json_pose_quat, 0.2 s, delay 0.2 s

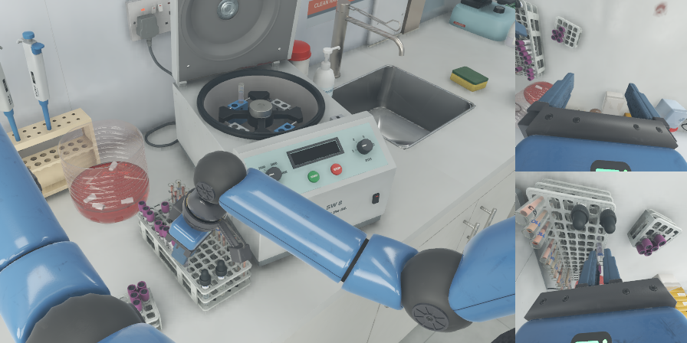R 640 -30 89, 34 11 -93, -31 95 0, 13. L 683 216 252, 0 0 -100, 0 100 0, 94. Camera 143 256 743, 57 -52 -64, -65 -76 4
{"right": {"position": [0.640, -0.030, 0.089], "rotation": [0.180, -0.153, 0.971, 0.028], "gripper": 0.013}, "left": {"position": [0.683, 0.216, 0.252], "rotation": [0.000, 0.000, -1.000, 0.000], "gripper": 0.094}}

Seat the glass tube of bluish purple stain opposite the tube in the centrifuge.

{"right": {"position": [0.640, -0.030, 0.090], "rotation": [0.181, -0.153, 0.971, 0.028], "gripper": 0.008}}
